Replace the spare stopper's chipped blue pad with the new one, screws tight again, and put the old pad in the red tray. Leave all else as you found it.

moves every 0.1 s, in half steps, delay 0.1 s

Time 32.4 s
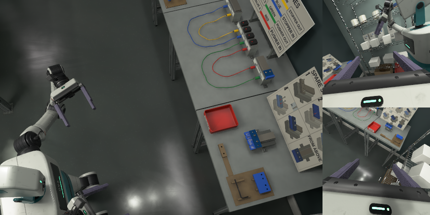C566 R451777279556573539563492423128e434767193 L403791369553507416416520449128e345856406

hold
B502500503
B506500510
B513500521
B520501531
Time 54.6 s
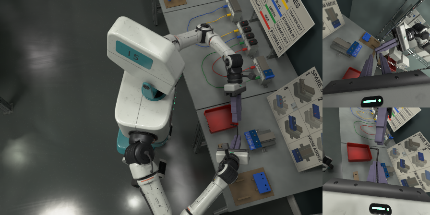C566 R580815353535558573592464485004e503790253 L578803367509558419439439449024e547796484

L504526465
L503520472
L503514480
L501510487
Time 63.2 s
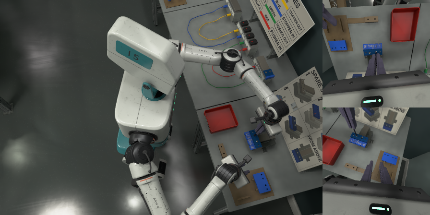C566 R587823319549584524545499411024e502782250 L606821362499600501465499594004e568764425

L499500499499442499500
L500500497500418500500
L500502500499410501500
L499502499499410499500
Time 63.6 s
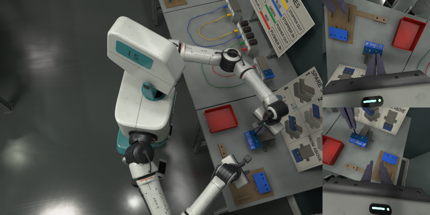C566 R587823319549584524545499411024e502782250 L606821362500600501433499574004e568765425

L499502499499412499500
L500502497500412500500
L501502499499410501500
L499502499499410499500
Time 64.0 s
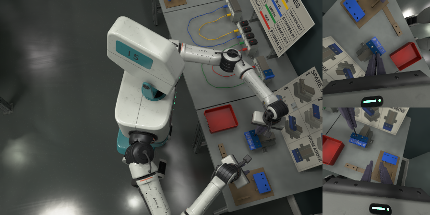C566 R587823319549584524545499411024e502782250 L606821362500600501401500514004e568765425

L499502499499410499500
L500500497500410500500
L500500497500410500500
L500500500499412499500
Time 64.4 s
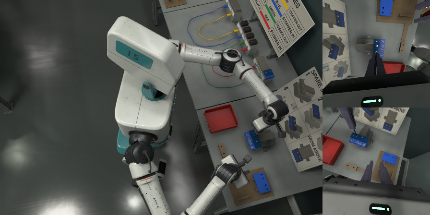C566 R587823319549584524545499411024e502782250 L606821362499600501415500447004e568766424

L500500500499412499500
L501498499500410500500
L501500499500410500500
L500500500499410499500
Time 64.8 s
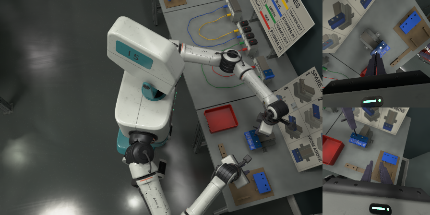C566 R587823319549584524545499411024e502782250 L606821362499600501468501405004e568766424

L500500500499410499500
L500500500500410500500
L500502500500412500500
L499502499501412499500
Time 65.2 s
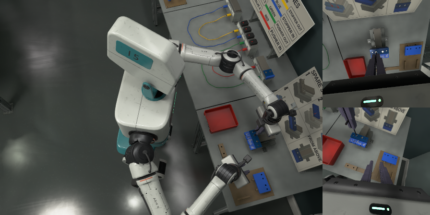C566 R587823319549584524545499411024e502782250 L606821362500600500536500407004e568767425

L500502500500410500500
L499502499500410500500
L501504499501410501500
L500504497501410501500
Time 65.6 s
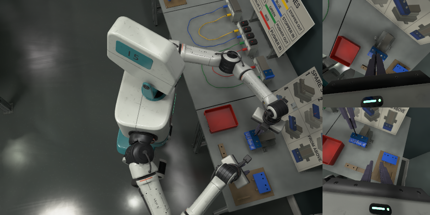C566 R587823319549584524545499411024e502782250 L606821362500600500587500452004e568768425

L499504499500410500500
L499504499499420499500
L500504500499454501500
L500504500499486501500
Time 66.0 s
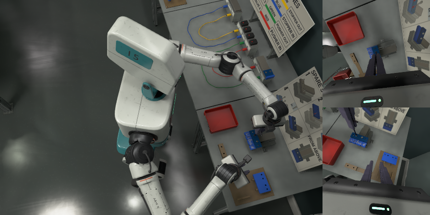C566 R587823319549584524545499411024e502782250 L606821361500600501599499516004e568769424

hold
hold
L500496500499506501500
L500488500499518501500
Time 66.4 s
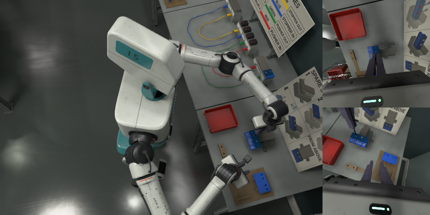C566 R587823319549584524545499411024e502782250 L606821362500600501597500523004e568769424

L499488499500554500500
L500494500500588500500
L500498500500602500500
L500500500500604500500
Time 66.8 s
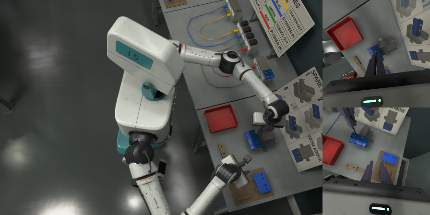C566 R587823319549584524545499411024e502782250 L606819361500600500599500483004e568767424

L500500500500604500500
L500500500500604500500
L501500501499604501500
L501500501499606501500
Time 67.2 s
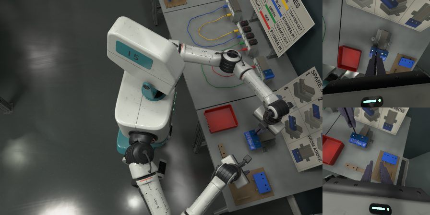C566 R587823319549584524545499411024e502782250 L606819361500600501556501417004e568766424

L500500500500606500500
L500500500500604500500
L500500500499604501500
L501500501499604501500
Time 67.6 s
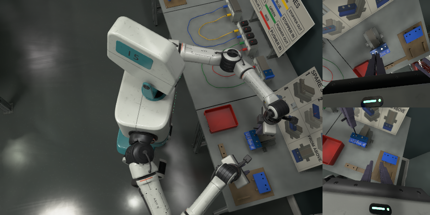C566 R587823319549584524545499411024e502782250 L606819361500600501478501402004e568764425

L500500500500604500500
L500500500500604500500
L500500500499606501500
L500500500499606501500e501504499
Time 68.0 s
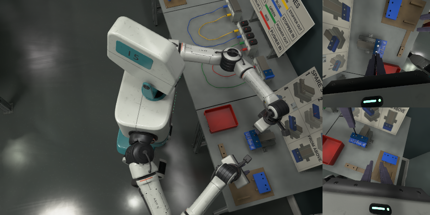C566 R587823319549584524545499411024e502782250 L606819362500600501415500448004e568763425

L501500501499604501500
L500500500500604500500
L500498500500604500500
L500498500500604500500
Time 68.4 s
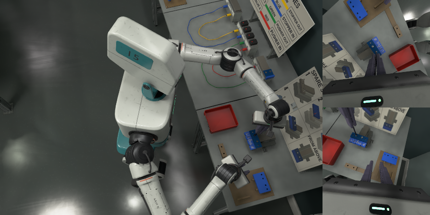C566 R587823319549584524545499411024e502783250 L606819362500600500404500526004e568764425

L501500501499604501500
L501502501499606501500
L500500500500606500500
L499500499500604500500
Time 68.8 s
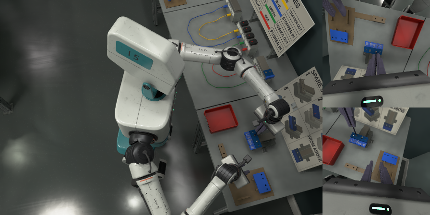C566 R587823319549584524545499411024e502783250 L606819362499600500453500588004e568763426

L499502499500604500500
L500504500500598500500
L500506500500560500500
L500508500500520500500
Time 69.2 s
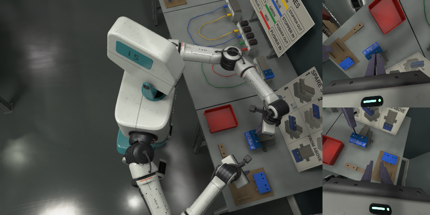C566 R587823319549584524545499411024e502783250 L606820362500600500529500596004e568762426

hold
hold
hold
L500500500500454500500
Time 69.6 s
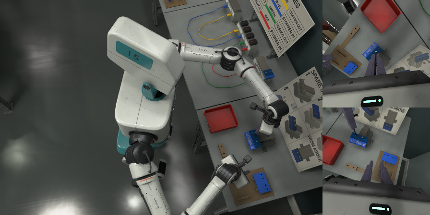C566 R587823319549584524545499411024e502783250 L606821362500600500538500593004e568763426

L500500500500410500500
L500500500500396500500
L500500500500394500500
L500500500500394500500
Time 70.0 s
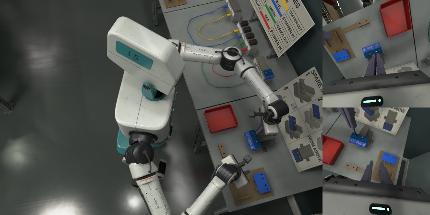C566 R587823319549584524545499411024e502783250 L606821362500600500484500599004e568763426

L500500500500396500500e501510499
L500500500500396500500
L500500500500394500500
L499500499501394499500
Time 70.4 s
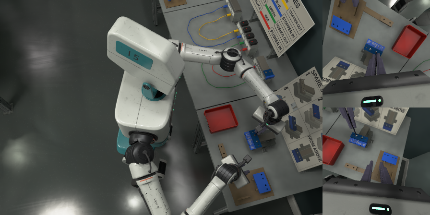C566 R587823319549584524545499411024e502783250 L606821362499600500417499556004e568764425

L499500499501394499500
L500500500500394500500
L500500500499394499500
L500500500500394500500
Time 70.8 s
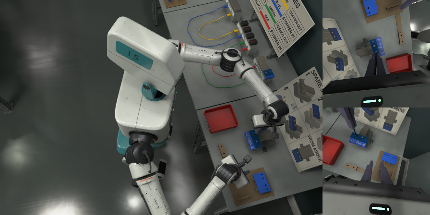C566 R587823319549584524545499411024e502783250 L606821362499600501403500478004e568765425

L500500500500394500500
L500500500501394499500
L500500500501394499500
L500500500501394499500
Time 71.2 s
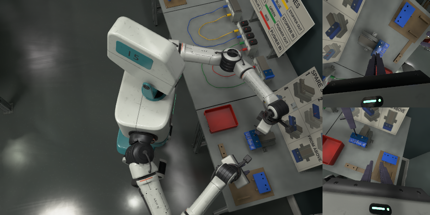C566 R587823319549584524545499411024e502783250 L606821362499600500450500414004e568765425

L500500500500394500500e500514494
L500500500500394500500
L500500500501394499500
L500500500501396499500
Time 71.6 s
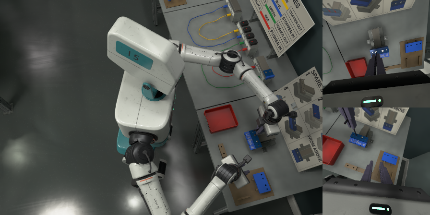C566 R587823319549584524545499411024e502783250 L606820362499600500529500404004e568767425

L500500500501396499500
L500500500500394500500
L500500500500394500500
L500500500500394500500
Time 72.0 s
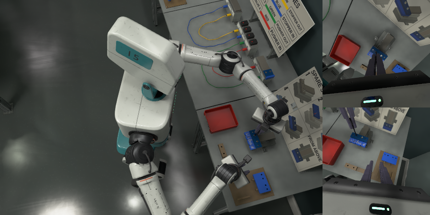C566 R587823319549584524545499411024e502783250 L606820362500600500590500456004e568768425

L500500500501402501500
L500494500501446501500
L500490500500498500500
L500490500500548500500
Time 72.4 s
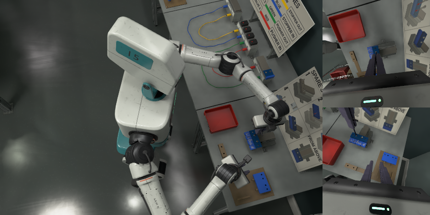C566 R587823319549584524545499411024e502783250 L606820362499600501598501519004e568769424

L499496501500586500500
L499498499500602500500
L503500500499604501500
L500500500499604501500
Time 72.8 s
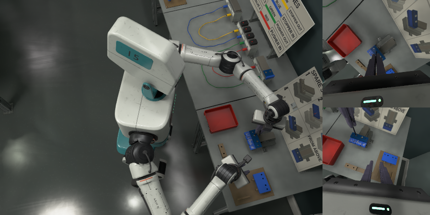C566 R587823319549584524545499411024e502783250 L606819362500600501593501464004e568767424

L497500500499604499500
L499500501499604499500
L501500501499604501500
L503500500499604501500
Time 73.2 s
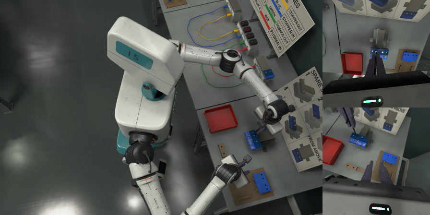C566 R587823319549584524545499411024e502783250 L606819362500600500538500408004e568766425

L501500499500606500500
L500500500500606500500
L499500499500604500500
L500500500500604500500
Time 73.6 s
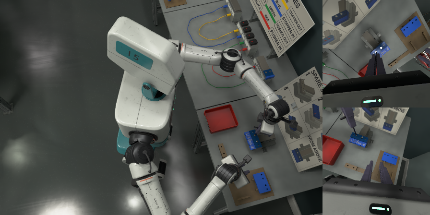C566 R587823319549584524545499411024e502783250 L606819362500600500459500409004e568764425

L501500501499604501500
L501498501499604501500
L500498500500604500500
L500500500500606500500
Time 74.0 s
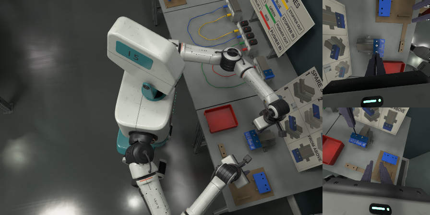C566 R587823319549584524545499411024e502783250 L606819362499600500406500466004e568763425

L500500500499606501500
L501500501499604501500
L500500500500604500500
L500500500500604500500
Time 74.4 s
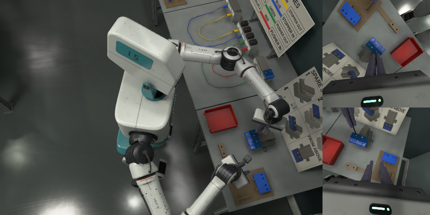C566 R587823319549584524545499411024e502783250 L606819362500600500411500545004e568763426

L499500499500604500500
L500500500500604500500e500504500
L500500500500606500500
L499502499501606501500
